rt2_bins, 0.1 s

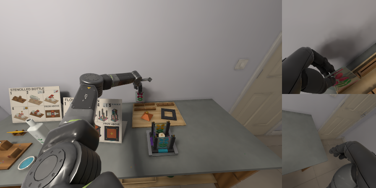R 418 -127 521, 0 0 -100, 100 0 0, 96, tips 15 -12 123, 21 106 124, 4 106 125, -13 107 122, -28 104 102. L 579 582 174, 0 0 -100, -76 -64 0, 0, tips 15 -41 124, 24 -54 126, 6 -54 125, -10 -41 57, -22 -41 52. Base. Head 44 31. Camera 76 65 630, 59 59 -55, 70 -72 -3

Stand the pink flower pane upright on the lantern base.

0 128 128 128 128 128 128 0 128 128 128 128 128 128 128 128 128 128 128 128 128 128 128 122 109 137 128 128 109 255 128 128 128 128 128 128 128 128 128 127 127 128 128 127 127 128 128 128 128 128
